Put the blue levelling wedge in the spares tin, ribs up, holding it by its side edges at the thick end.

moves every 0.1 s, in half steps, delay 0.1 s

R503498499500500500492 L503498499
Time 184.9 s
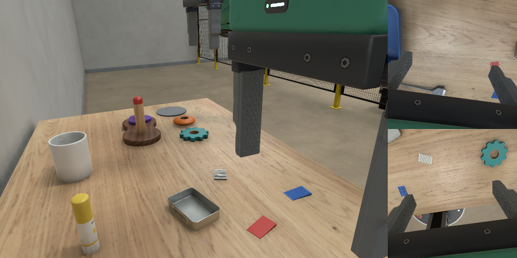C522 R503517407500600501466500594110e529501486 L514533291501600500466500594110e593514259

R510504494e499498497
R519512485500500500492e500488500 Le496498503
R532526471e500478500
R549540455500500500492e499464493
R562552444e496458485
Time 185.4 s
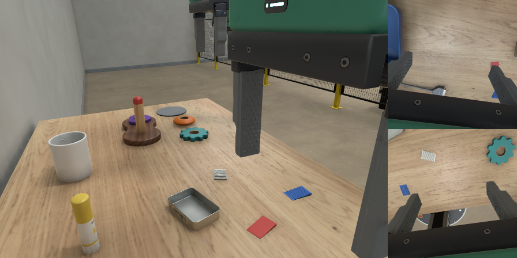C522 R510523400500600501466499594086e529495486 L514532291501600500466500594110e593514258

R566558439500500500492e490476470
R567556438e484496461
R569560438500502500492e480520452
R569558438e479526444
R569560438498500499492
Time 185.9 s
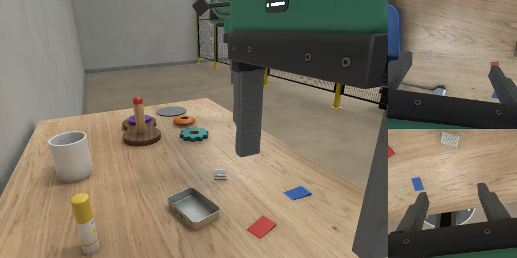C522 R527539384500600501466499594070e525495475 L514533291501600500466500594110e593514259

R566562439
R565564441
R561570446500500500500
R557576448
R547580459
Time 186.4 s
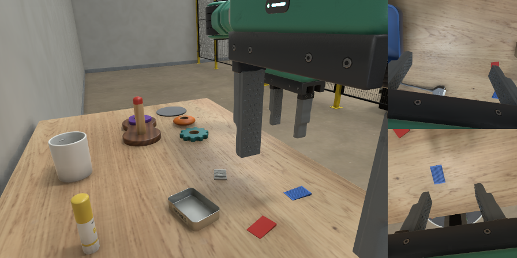C522 R544558368500600501466499594062e521505457 L514533291501600500466500594110e593514259

R536582469500500500497e499544457
R525570481500500500497e501536471
R513548491e502526487
R503526499
R502508501
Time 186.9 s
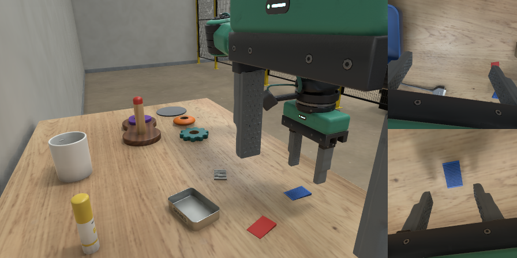C522 R549574363500600501466499594059e521513450 L514533291501600500466500594110e593514258

hold
hold
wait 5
R503498504
hold
hold
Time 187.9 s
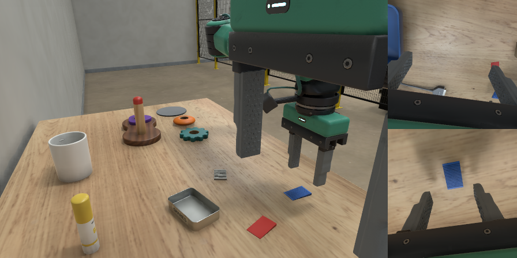C522 R550574363500600501466499594059e521513451 L514533291501600500466500594110e593514258

R502500501
R503514504
R504530506500500500494
R505538507
R504538506499500502493
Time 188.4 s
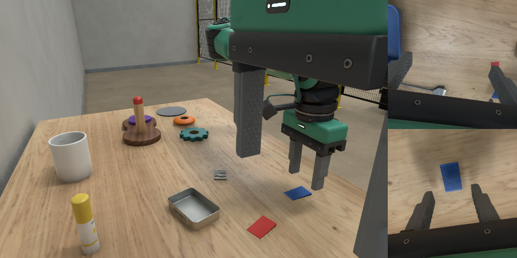C522 R550580364500600501466499594053e522516451 L514533291501600500466500594110e593514258

R503530504
R502518501
R502508501
R502502501
hold
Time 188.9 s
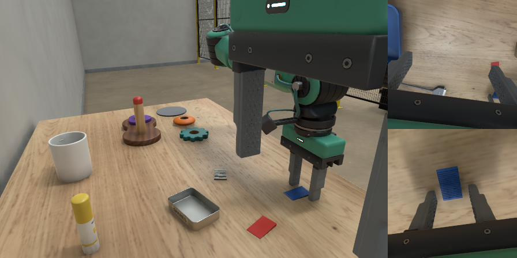C522 R550585364500600501466499594046e522519451 L514533291501600500466500594110e593514258

hold
R502498501498500499460
R502498501498500499460
R502498501500500500460
R502498501500500500472
hold
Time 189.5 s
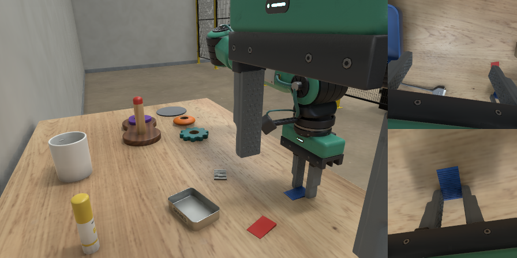C522 R550585364500600500466500594027e522519452 L514533291501600500466500594110e593514258

hold
R501490503
R502474501500496500500
R492450498500492500500
R473428495502490501500
R446432491500490500500e495452502
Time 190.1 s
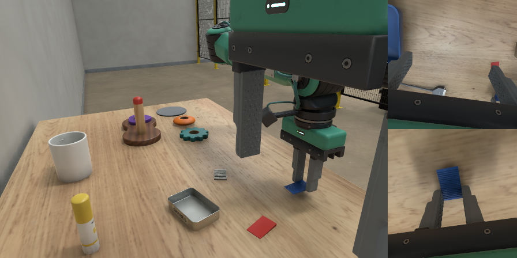C522 R549577364500600500462500593027e521514452 L514533291501600500466500594110e593514258

R418458486500488500500
R397480482500488500500
R393492482500488500500 L501498503
R392496479499488502500
R392498479498488504500e498492477
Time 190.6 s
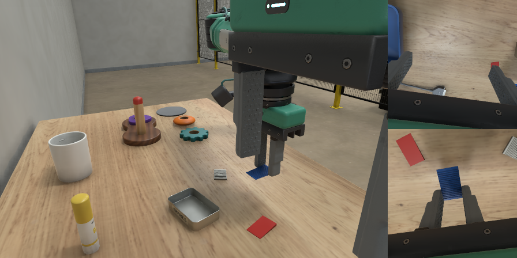C522 R524569360501600501452500588027e521509451 L514533291501600500466500594110e593514259

R395502481499488502500
R402508482499488502500
R424516486499490502500
R455524491501490503500
R482522495
